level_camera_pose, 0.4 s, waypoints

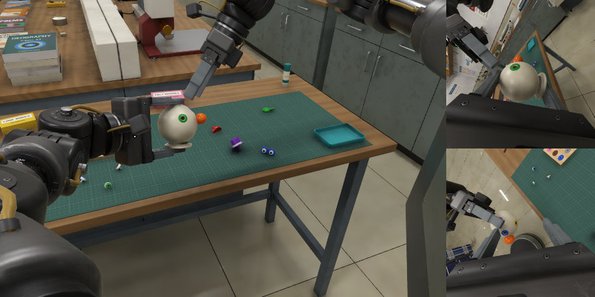R -50 291 633, -50 81 -30, 7 38 92, 90. L -80 331 565, 70 27 66, 3 91 -40, 80. Camera 552, 1 56 83, 100 -2 0
R487573408450581470507538592090 L480583391570527566503591460080

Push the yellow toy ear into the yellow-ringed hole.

R483586428453588495545528585050 L480583391570527566503591460070
